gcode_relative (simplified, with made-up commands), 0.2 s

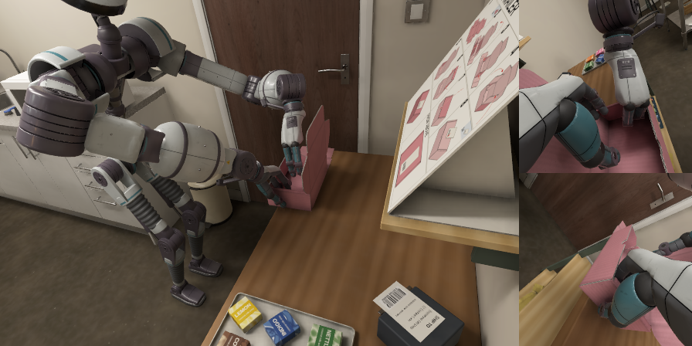R 699 -92 866, 43 -4 -90, -4 100 -6, 3, tips 21 46 152, 29 69 153, 5 69 153. L 722 -9 963, 7 -2 -100, -33 94 -4, 69, tips 21 -14 153, 29 -103 155, 6 -103 154. Base. Camera 1068 -832 1576, -42 70 -58, 90 40 -16

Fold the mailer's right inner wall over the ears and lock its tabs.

T1 G91 G1 X0.0 Y0.0 Z0.0 A0.0 B0.0 C0.0 S0.0
T2 G91 G1 X7.9 Y-16.8 Z-2.1 A1.5 B-0.9 C-7.9 S69.0
